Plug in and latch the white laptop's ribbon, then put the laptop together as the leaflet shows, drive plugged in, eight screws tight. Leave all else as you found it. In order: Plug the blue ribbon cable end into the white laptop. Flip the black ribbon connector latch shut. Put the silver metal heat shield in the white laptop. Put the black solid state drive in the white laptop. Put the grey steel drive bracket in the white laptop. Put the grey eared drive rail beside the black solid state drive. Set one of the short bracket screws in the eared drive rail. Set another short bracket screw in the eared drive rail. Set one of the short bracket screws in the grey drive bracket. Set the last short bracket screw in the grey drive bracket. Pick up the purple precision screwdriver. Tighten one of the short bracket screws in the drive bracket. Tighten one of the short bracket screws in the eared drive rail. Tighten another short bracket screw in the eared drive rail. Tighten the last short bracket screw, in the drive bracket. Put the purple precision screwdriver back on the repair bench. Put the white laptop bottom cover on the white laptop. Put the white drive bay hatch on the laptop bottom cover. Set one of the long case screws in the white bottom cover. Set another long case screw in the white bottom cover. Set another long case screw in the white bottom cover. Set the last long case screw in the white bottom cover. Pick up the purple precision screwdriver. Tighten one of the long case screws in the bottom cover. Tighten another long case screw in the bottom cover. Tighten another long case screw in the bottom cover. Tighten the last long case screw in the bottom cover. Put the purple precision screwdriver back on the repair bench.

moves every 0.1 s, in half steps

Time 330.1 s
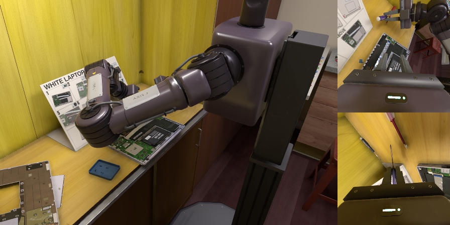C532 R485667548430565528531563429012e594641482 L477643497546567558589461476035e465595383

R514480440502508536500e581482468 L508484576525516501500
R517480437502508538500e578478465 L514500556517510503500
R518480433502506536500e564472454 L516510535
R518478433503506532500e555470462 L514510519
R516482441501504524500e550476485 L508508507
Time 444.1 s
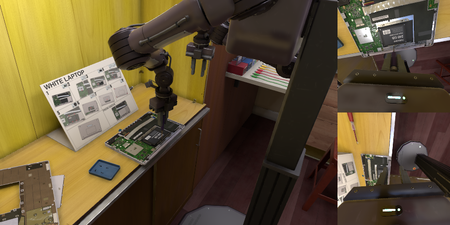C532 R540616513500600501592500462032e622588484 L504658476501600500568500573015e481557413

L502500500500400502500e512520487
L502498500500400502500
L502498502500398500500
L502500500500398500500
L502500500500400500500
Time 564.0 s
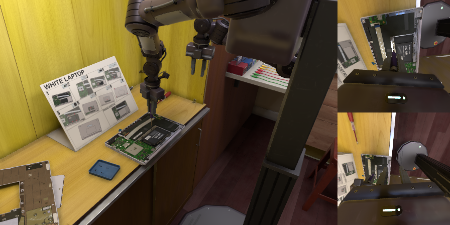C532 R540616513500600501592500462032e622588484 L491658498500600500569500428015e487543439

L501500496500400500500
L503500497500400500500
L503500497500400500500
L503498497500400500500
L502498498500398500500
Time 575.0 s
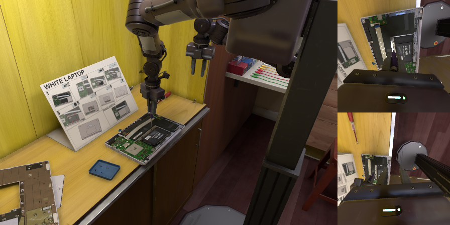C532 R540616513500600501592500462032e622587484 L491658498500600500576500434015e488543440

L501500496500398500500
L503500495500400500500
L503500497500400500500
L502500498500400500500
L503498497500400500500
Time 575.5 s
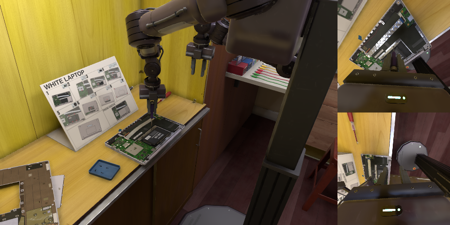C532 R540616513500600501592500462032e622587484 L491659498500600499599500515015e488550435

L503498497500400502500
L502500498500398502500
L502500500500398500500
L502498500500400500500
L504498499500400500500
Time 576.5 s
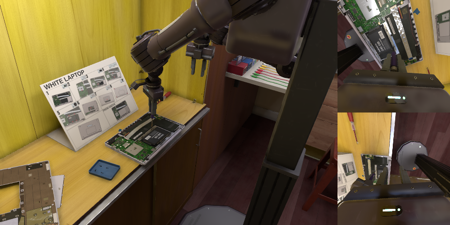C532 R540616513500600501592500462032e622587484 L492659498500600500452500588015e494564428

L500500500502400500500
L500500500500400500500
L502498500500400500500
L502498500500400500500
L500500498500406500500
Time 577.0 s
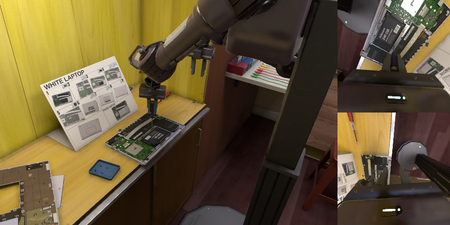C532 R540616513500600501592500462032e622587484 L492659499500600500400500502015e499570425

L500502498500442500500
L502504498500480502500
L502504498
L500504498500500500500
hold
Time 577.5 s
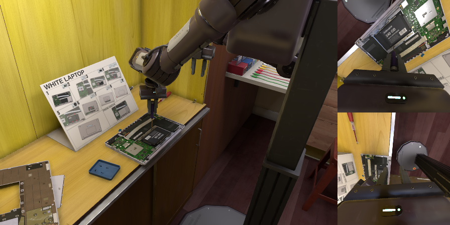C532 R540616513500600501592500462032e622587484 L492659499500600500403500476015e501572425

hold
L502504498502544500500
L503504495502586500500
L503504495500602502500
L503504497500604502500
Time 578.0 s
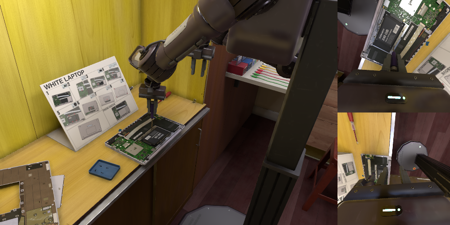C532 R540616512500600501592500462032e622587484 L492659499500600500403500525015e498569426

L502504498500604500500
L501504496500604500500
L501504496502604500500
L501504496502604500500
L501504496500604500500
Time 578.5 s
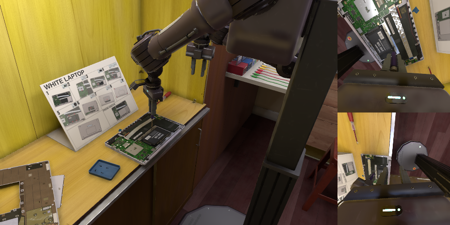C532 R540616513500600501592500462032e622587484 L492659498500600500464500593015e494563429

L501504496500604500500
L501504496500606500500
L501504496502606500500
L499504496502604500500
L500504498500604500500
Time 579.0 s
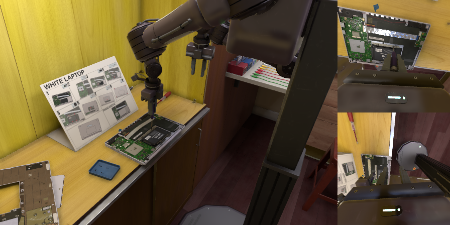C532 R540616513500600501592500462032e622587484 L492659498500600500556500583015e490556432

L500504498500604500500
L502504498502604500500
L502504498502604500500
L500504498502604500500
L500504498502604500500
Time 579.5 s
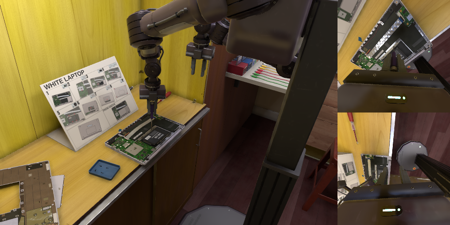C532 R540616513500600501592500462032e622587484 L491659498500600499600500501015e489549436

L500504498500604500500
L502504500500604500500
L502504498500604500500
L502504498502604500500e503468524
L502504498502598498500
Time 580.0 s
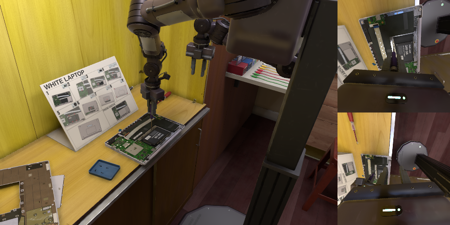C532 R540616513500600501592500462032e622587484 L491659498499600500559500419015e489541442

L500498498500562498500
L502494498500516500500
L499494494500462500500
L501496494500420500500
L501498494500404500500
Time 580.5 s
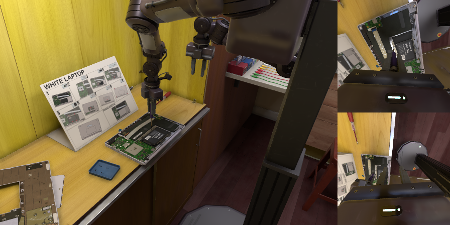C532 R540616513500600501592500462032e622587484 L491658498500600500562500422015e488541441

L501498494500400500500
L501500496500400500500
L502500498500400502500
L503500497500400502500
L503500497500400500500
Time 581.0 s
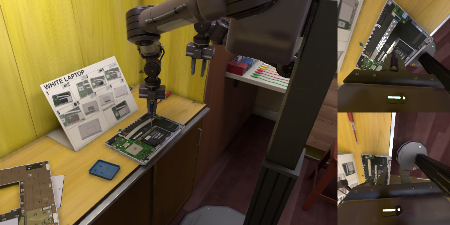C532 R540616513500600501592500462032e622587484 L491659498500600500600500505015e488548436

L503498497500400500500
L502498498500398500500
L502500498500398500500
L504500499500400500500
L504498499500400502500
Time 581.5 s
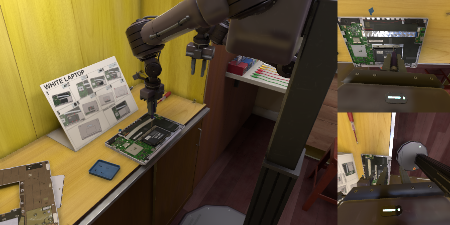C532 R540616513500600501592500462032e622587484 L492659498501600500561500579015e490556432

L502498500500400502500
L502500500500400500500
L502500500500400500500
L502498500500398500500
L500498498500398500500
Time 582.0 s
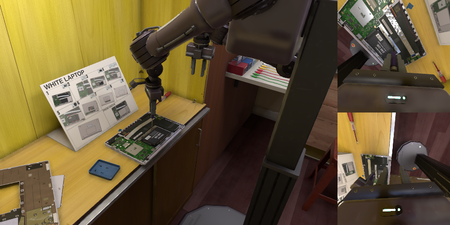C532 R540616513500600501592500462032e622587484 L492659499500600500461500592015e493562429

L500500498500400500500
L500500500500400502500
L500498500500400502500
L500498500500400500500
L500498498502400500500
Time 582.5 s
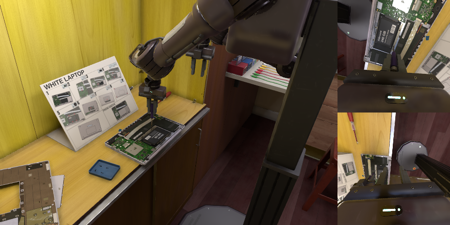C532 R540616513500600501592500462032e622587484 L492659499500600500402500521015e498568426

L500500498502406500500
L502502498500442500500
L502504498500480500500
L502504500
hold
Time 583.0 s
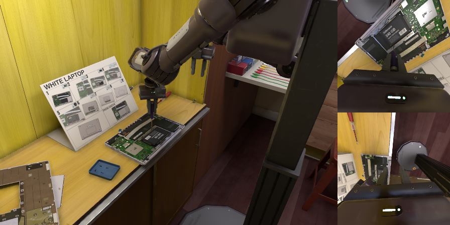C532 R540616512500600501592500462032e622587484 L491659499500600500403500476015e501571425

hold
L502504498500544500500
L503504497500586500500
L503504495502602500500
L503504495502604500500
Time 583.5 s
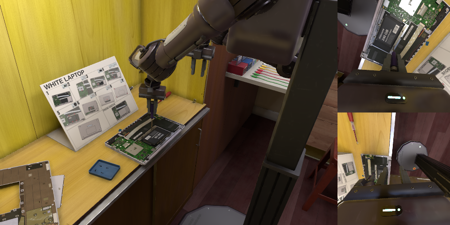C532 R540616513500600501592500462032e622587484 L492659499500600500403500525015e498568426

L503504495500604500500
L503504497500604500500
L501504496500604500500
L501504496502604500500
L501504496502604500500
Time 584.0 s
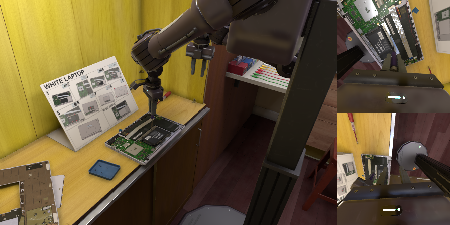C532 R540616513500600501592500462032e622587484 L492659498500600500465500594015e493562429

L501504496500604500500
L501504496500604500500
L501504496500604500500e487472515
L501504496500604500500
L501504496500604500500
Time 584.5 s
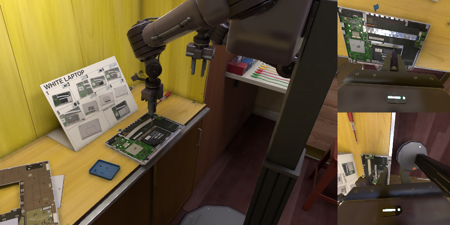C532 R540616513500600501592500462032e622588484 L492659498500600499556500583015e490555433

L501504496502604500500
L499504496502604500500
L499504496500604500500
L500504498500604500500
L500504498500604500500
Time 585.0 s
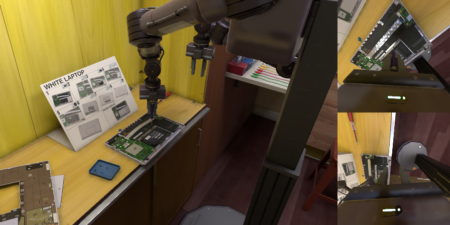C532 R540616513500600501592500462032e622588484 L492659498500600500600500502015e488549437

L499504496500604500500
L499504496500604500500
L499504496500604500500
L499504496500604500500
L499504496500598500500e505484513
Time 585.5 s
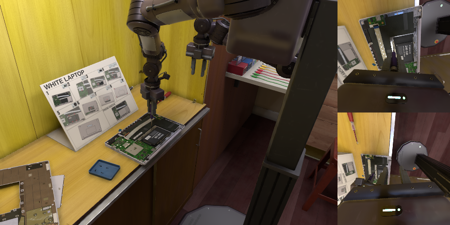C532 R540616513500600501592500462032e622588484 L491659498500600500566500425015e489541442

L499500496500562500500
L499494496500516500500
L499494494500464500500
L501496494500422500500
L503498493500402500500
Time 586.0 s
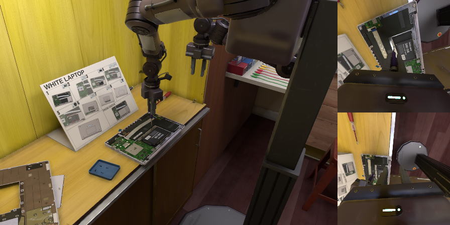C532 R540616513500600501592500462032e622588484 L491659498500600500562500421015e488542441

L503498495500400500500
L501500496500400500500
L501500496500398500500
L501500496500398500500
L503498497500400500500
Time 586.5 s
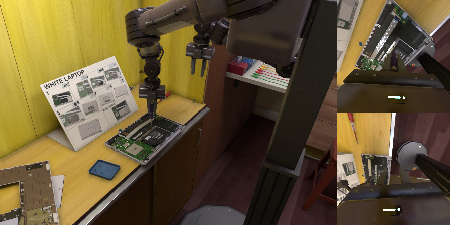C532 R540616513500600501592500462032e622588484 L491659498501600500600499506015e487549435

L503498497500400502500
L502500500500400502500
L502500500500400500500
L504498499500400500500
L504498499500398500500
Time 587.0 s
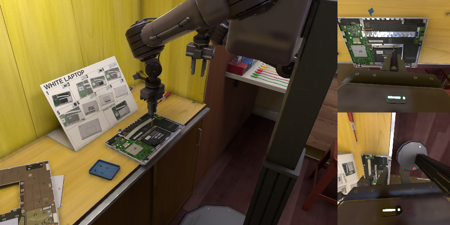C532 R540616513500600501592500462032e622588484 L492659498500600500561500579015e490557431

L502500498500398500500
L500500498500400500500
L502498500500400500500
L502498500500400500500
L502500500500400500500
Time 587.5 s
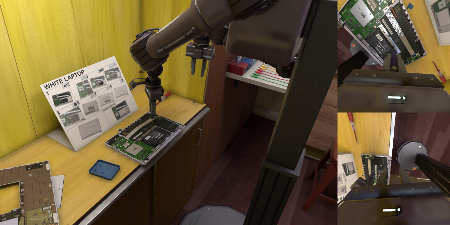C532 R540616513500600501592500462032e622588484 L492659498500600500470500595015e493563428

L500500500500398500500
L500498500500398502500
L500498500500400502500
L502500500500400500500
L500500498502400500500
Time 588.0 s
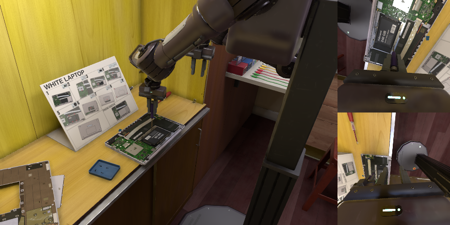C532 R540616513500600501592500462032e622588484 L492659499500600500402500521015e499569426

L500500498500406500500
L500502498500442500500
L502504498
L502504498
L502504498500500500500
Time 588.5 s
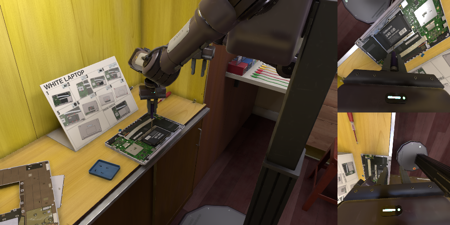C532 R540616513500600501592500462032e622588484 L492659499500600500403500476015e502572425

hold
hold
L502504498502548500500
L503504495502594500500
L503504495500612500500
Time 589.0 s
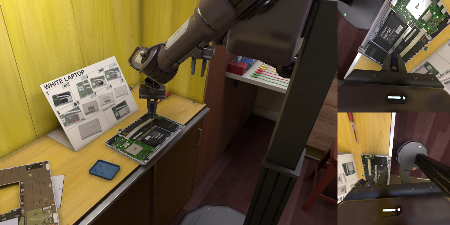C532 R540616513500600501592500462032e622588484 L492659499500600500400500499015e499570425

L503504495500614500500
L503504495500614500500
L503502493500606500500
L501496494500568500500
L501490494498518500500
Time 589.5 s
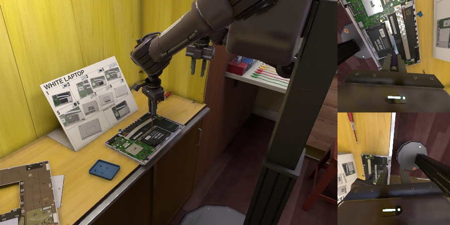C532 R540616513500600501592500462032e622588484 L492659499500600501443500582015e494565427

L502486498500460500500
L502490500500416500500
L500494498500396500500
L502494498500400500500
L500494498500438502500
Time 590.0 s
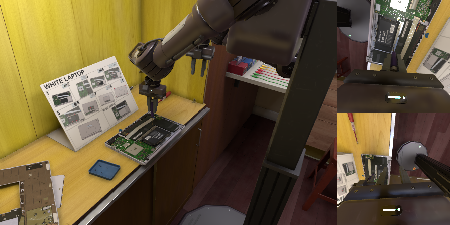C532 R540616513500600501592500462032e622588484 L492657499500600500404500529015e498569425

L500496498500478502500
L502498498500496500500
hold
hold
hold
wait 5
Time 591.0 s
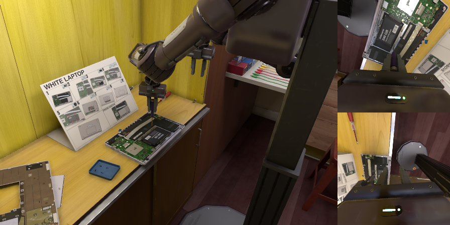C532 R540616513500600501592500462032e622588484 L492657499500600500402500519015e498570425

L500508500
L500516500
L502514498
L502510498
hold
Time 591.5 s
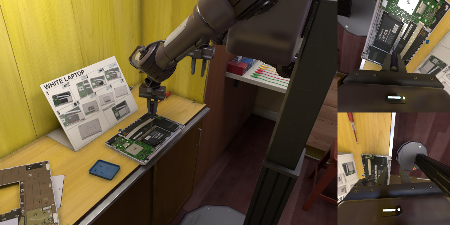C532 R540616513500600501592500462032e622588484 L492659499500600500402500519015e499569426

hold
hold
hold
L501506496500546500500
L503506495500590500500
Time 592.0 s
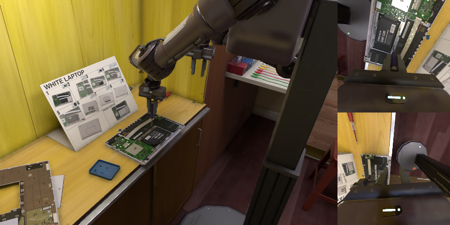C532 R540616513500600501592500462032e622588484 L492659499500600500409500541015e498568427

L503506493500606500500
L503506493500602500500
L503506493500564500500
L501504494500524500500
L501492494
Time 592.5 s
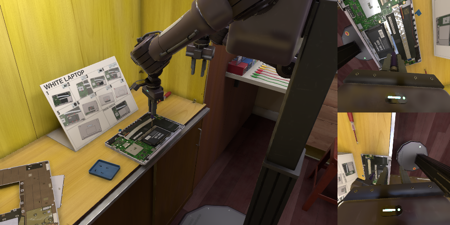C532 R540616513500600501592500462032e622588484 L492659499500600500447500585015e494564428

L503482495e492490500
L503482497
hold
L502496498
hold
hold
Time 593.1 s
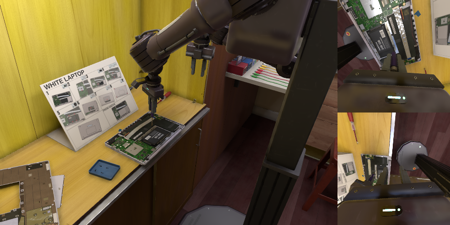C532 R540616513500600501592500462032e622588484 L492657498500600500447500585015e493563427

hold
hold
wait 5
Re492502491
Re485502477
Re480502465
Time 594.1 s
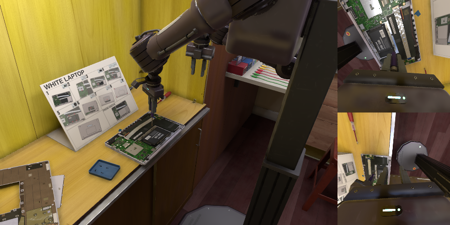C532 R540616513500600501592500462032e621588481 L492657499500600500447500585015e493563427

Re478500464
R500500498e476500466
R490508502e476502483 L502488502502502500500
R479518507501502504500 L507478505503506497500
R462530512501510514500 L510480508510516492500
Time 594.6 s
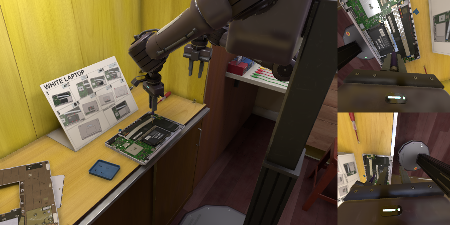C532 R536619514498600501592503460032e616588475 L493654500502600503450499587015e492563427

R448540517501518524500 L513488512519530486500
R443542518501524533500 L513492514529538484500
R443540518499526535500 L515492513533542483500
R446540516497526535500 L515492513537544484500
R450540515497524535500 L515492515540544487500
